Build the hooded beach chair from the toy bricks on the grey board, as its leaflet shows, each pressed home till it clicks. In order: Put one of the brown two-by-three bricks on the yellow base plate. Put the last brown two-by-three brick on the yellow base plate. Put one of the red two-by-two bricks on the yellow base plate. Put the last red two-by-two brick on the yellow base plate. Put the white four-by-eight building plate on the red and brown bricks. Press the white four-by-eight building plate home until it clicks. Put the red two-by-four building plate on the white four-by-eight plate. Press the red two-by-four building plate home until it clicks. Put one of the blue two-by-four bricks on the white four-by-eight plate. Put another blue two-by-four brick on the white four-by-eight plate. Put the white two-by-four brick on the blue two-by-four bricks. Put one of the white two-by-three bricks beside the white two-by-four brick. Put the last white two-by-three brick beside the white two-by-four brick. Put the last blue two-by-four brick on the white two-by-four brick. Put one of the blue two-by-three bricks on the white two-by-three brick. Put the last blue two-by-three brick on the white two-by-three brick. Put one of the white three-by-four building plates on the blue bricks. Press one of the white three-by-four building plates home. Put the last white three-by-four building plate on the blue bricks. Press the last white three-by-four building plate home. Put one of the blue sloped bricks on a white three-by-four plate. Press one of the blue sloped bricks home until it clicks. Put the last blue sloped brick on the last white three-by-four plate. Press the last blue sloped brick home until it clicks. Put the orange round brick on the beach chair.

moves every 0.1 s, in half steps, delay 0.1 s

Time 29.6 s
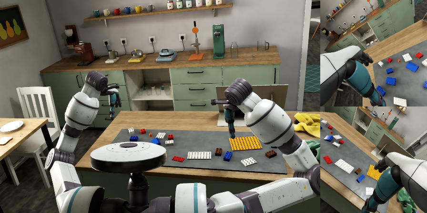C525 R555673542500600499511501599119t521486652i530630654m506630655e618700471 L412668615500600500489500401119t521513652i530370654m506370654e345698549

hold
R499494498e499490498 L500494500
R499482498e502478491 L499480498e499480496
R499464498e503462487 L499462496e501466496
R501452496502500499500e500452492 L501450496502500499500e507458496
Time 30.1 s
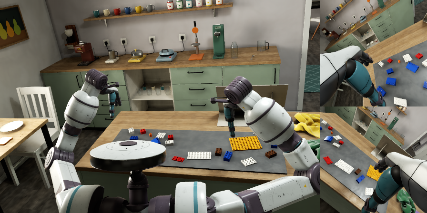C525 R555668542500600499511501599119t521486652i530630654m506630655e618695470 L412663615500600500489500401119t521513652i530370654m506370654e345694549

R499444498e498450499 L501444498e510452497
R500450500e498450499 L500448500e508452498
R501464502e500462494 L499466502e505466497
R501464502e499464496 L501466502e505466497
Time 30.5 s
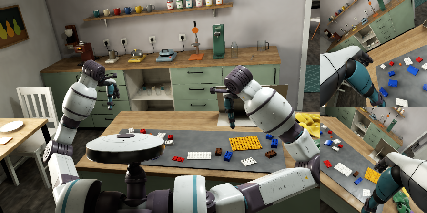C525 R555658541500600500511500599119t521486652i530630654m506630655e617685469 L412653615500600500490500401119t521513652i530370654m506370654e347685548

R501460502e499460496 L501460502e505462497
R500462500e498460494 L500462500e505464497
R500466500e500460492 L500466500e505466495
R501472502e502462485 L501472502e500468494
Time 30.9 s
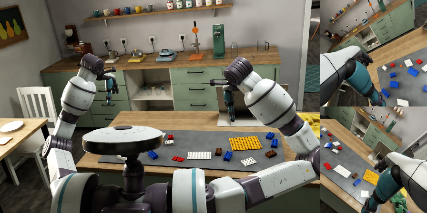C525 R555650541500600500511500599119t521486652i530630654m506630655e617678469 L412645615500600500489500401119t521513652i530370654m506370654e348678548

R501486502e503476487 L501488504498500501500e501484496
R501498502498500501500e501492496 L501500502e499496498
L501504502
hold
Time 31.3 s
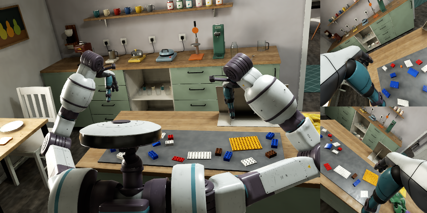C525 R555648542500600499511501599119t521486652i530630654m506630655e617673467 L412643615500600499489499401119t521513652i530370654m506370654e348674547

hold
R499498498
B502502499
B508507495
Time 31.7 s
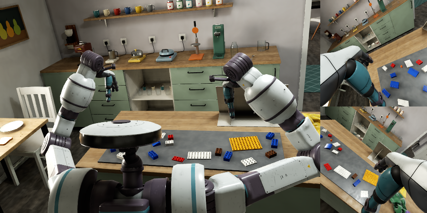C525 R555648542500600499511501599119t521486652i530630654m506630655e617673467 L412643615500600500489500401119t521513652i530370654m506370654e348674547

B517514489
B525520484
B532526481
B536530478
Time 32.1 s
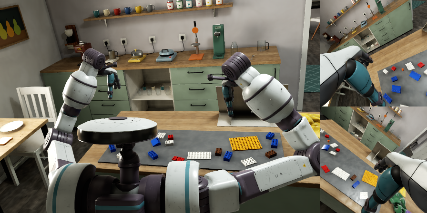C525 R554647546499600499515501599119t521486652i530630654m506630655e614673469 L414643625500600500486500401119t521514652i530370654m506370654e348674557

B539532476
B540532475
B540532475
B537530476
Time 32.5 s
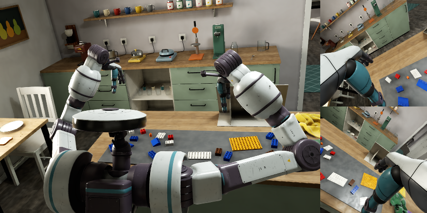C525 R551647558500600499522501598119t521486652i530630654m506630655e607673476 L417643646500600499479499402119t521514652i530370654m506370654e347674582

B533526479
B526521484
B519515489
B511509493
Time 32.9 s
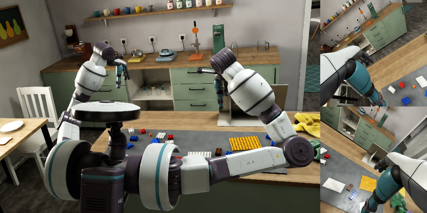C525 R550648567500600499528501596119t521486652i530630654m506630655e600673482 L422644664500600499473499404119t521514652i530370654m506370654e348674607

hold
hold
hold
hold
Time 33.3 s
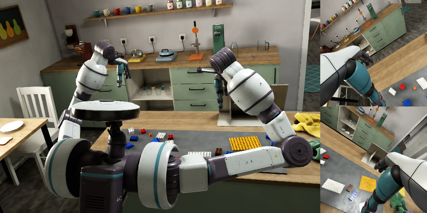C525 R551647567499600499528501596119t521486652i530630654m506630655e599673482 L423643664500600500472500404119t521514652i530370654m506370654e348674608

hold
hold
hold
hold
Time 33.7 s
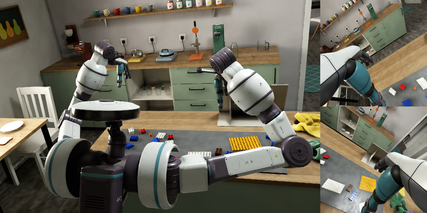C525 R551648567500600499528501596119t521486652i530630654m506630655e599673483 L423643665500600499472499404119t521514652i530370654m506370654e348674608

E500501
E502513
E506537
E510560
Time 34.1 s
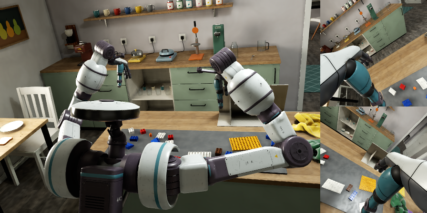C525 R551648567499600499528501596119t521486652i530630654m506630655e599673483 L423643664500600500472499404119t521514652i530370654m506370654e348674608

E512567
E509550
hold
hold
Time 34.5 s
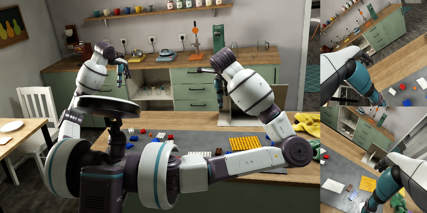C525 R551648567499600499528501596119t521486652i530630654m506630655e599673483 L423643664500600500472499404119t521514652i530370654m506370654e348674608

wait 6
Ri501500500m501500500
Ri503500500m502500500
Ri503500500m503500500
hold
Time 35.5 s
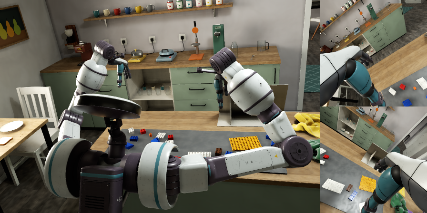C525 R551648567499600499528501596119t521486652i532629654m507630655e599673483 L423643664500600500472499404119t521514652i530370654m506370654e348674608

hold
hold
hold
R505500513500506500500t500501500i501496501m500499500e500488500
R512498530501512502500t500504501i501493501m500496500e500476500
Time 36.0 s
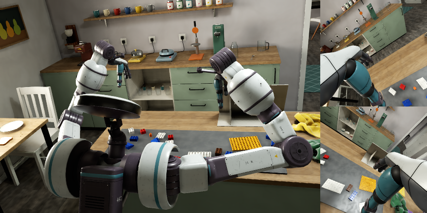C525 R551648568500600499530501595119t521487652i533628654m509630655e599672483 L423643664500600500472499404119t521514652i530370654m506370654e348674608

R519498546501518502500t500507501i500491501m500492500e501470502
R524498559501522502500t500509501i500490500m500490500e498464512
R531498576502528504500t500510501i500490500m500489500e495458524
R537498591502536506500t500510500i500490500m500489500e492452533
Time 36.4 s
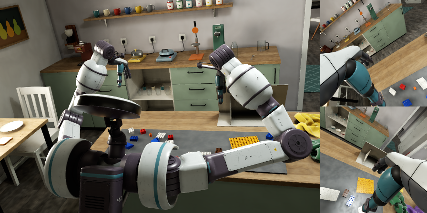C525 R556647581497600499546503589099t522497653i534615655m509619654e599664486 L423643664500600500472499404119t521514652i530370654m506370654e348674608

R542498604502540506500t500511500i500490500m500489500e487442538 Le500498500
R545500609503542503500t500510500i500490500m500490500e483442548
R547502610505544502500t500510500i500490500m500490500e479454558
R547506610506546504500t500510500i500496500m500495500e473466572
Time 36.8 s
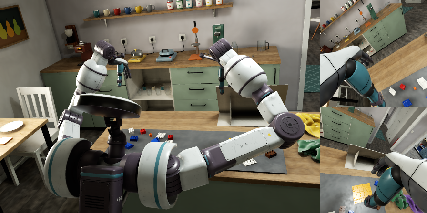C525 R566647604493600501571505570073t522510654i534602655m509605654e595652497 L423643664500600500472500404119t521514652i530370654m506370654e348674608

R546512613505546502500t500508500i500496500m500495500e469466573
R546512613505544502500t500503500m500495500e464464575
R545516611505544502500t500498500i500499500m500499500e459480584
R545520609507544501500t500504499i500497499m500498499
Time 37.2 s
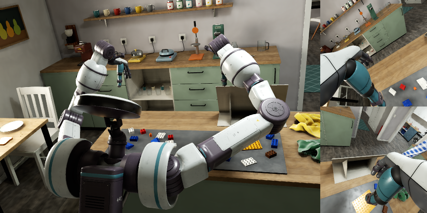C525 R576650628490599505590507543063t522516654i534598655m509600655e587646515 L423643664500600499472499404119t521514652i530370654m506370654e348674608

R544522612506544500500t500501500i500500499m500499500
R542528608506544500500t500502500i500499500
R540526603506542500500i500502500
R535524591506538498500
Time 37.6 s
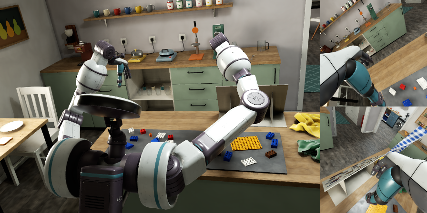C525 R585654652490599511599508512060t522518653i534597654m509599654e573643536 L423643665500600500472499404119t521514652i530370654m506370654e348674608

R529520577506530498500i500501500
R523518562506524498500
R518512544505520496500
R511510532503514497500
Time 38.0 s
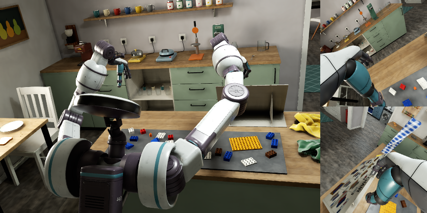C525 R591658666493599515599508493060t522518653i534599654m509599655e558641550 L423643665500600500472499404119t521514652i530370654m506370654e348674608

R505506517
R502504506
hold
hold
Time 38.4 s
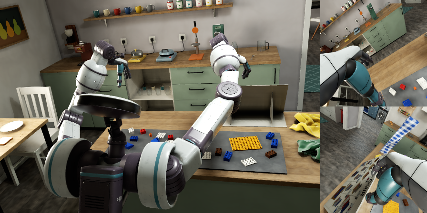C525 R592658668494599516599507490060t522518653i534599654m509599655e555640553 L423643664500600500472499404119t521514652i530370654m506370654e348674608

R498486501i500499500m500499500 L489500489
R495472498500498500500 L476502478e468498491
R485472478500492500500 L461500462e441490483
R476484456499486498500 L449498449e427490476
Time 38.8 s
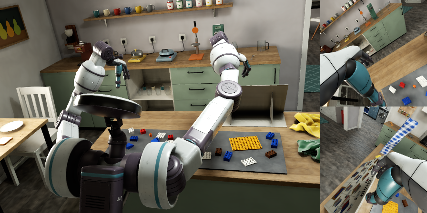C525 R590655666494599516599507493060t522518653i534598654m509598655e557639551 L418643660500600500472500404119t521514652i530370654m506370654e341673606

R470510437497480499500 L443496435e410484465
R465536424496474500500 L435496425e389468450
R460560417496468500500 L425500423e374458435
R454566413496462500500 L420498420e374458424
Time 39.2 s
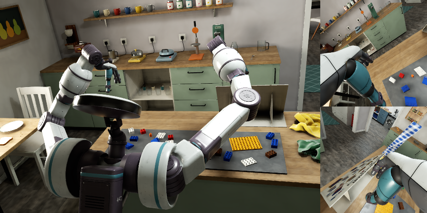C525 R582661651494599513599504512059t522518653i534598654m509598655e576647533 L404643645499600501472500404119t521514652i530370654m506370654e318667595

R450572410494458500500 L418500417e392476425
R452572409494456500500 L420498416e408492429
R453572411494456500500 L421500418
R454574413493454499500 L421500418
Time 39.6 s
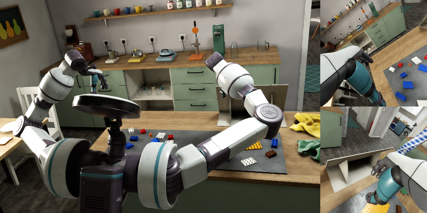C525 R573675633494599508592503538059t522518653i534598654m509598655e587656517 L389643629500600501472501404119t521514652i530370654m506370654e301664583

R452572414495452498500 L419498418
R450574410495452498500 L418498417
R450572410495454498500 L420498416
R450572410497456497500 L420498416e424486382
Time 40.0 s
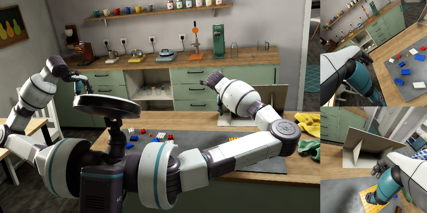C525 R563691614495600503573501568059t522518653i534598654m509598655e596664496 L372643611500600501472501404119t521514652i530370654m506370654e284665565

R451574412497458497500 L419500418
R453576411497460497500 L418500417
R456574419497464499500 L422498420
R461572430497470499500e507508422 L425498423
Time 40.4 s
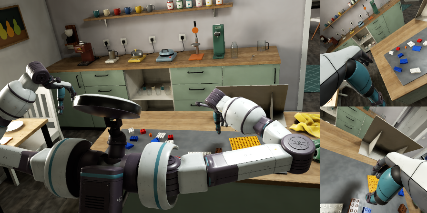C525 R551708593499600501547500588059t522518653i534598654m509598655e601670471 L353643591500600500472500404119t521514652i530370654m506370654e265660527

R472568447497476499500e502504441 L436500433
R481560464498482501500 L448500448
R491550482500490500500 L461498464e490498418
R498540494500494500500 L473502476e495508450
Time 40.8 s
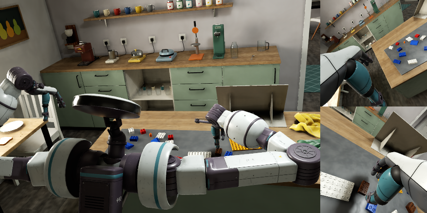C525 R547720584500600500535500594059t522518653i534598654m509598655e601671463 L342643579500600500472500404119t521514652i530370654m506370654e261658504

R500520500 L487500488
hold
R500500500
hold
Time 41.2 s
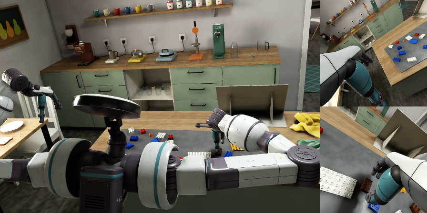C525 R547723584500600500533500594059t522518653i534598654m509598655e601672461 L340643576500600500472500404119t521514652i530370654m506370654e260659497

R500502500
R499512507
R498522516
R497528514
